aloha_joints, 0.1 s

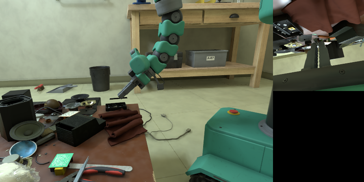R joints -7 28 -14 28 -15 -22 -1, 525 285 88, 48 58 -66, -77 64 1, 5. Torso joints 78. Camera 57 726 286, 64 -72 -28, -76 -65 -3
[-0.130, 0.485, -0.248, 0.489, -0.255, -0.380, -0.015, 0.05, 0.078]

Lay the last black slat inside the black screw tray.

[0.048, 0.498, -0.257, 0.459, -0.404, -0.349, -0.048, 0.00, 0.078]
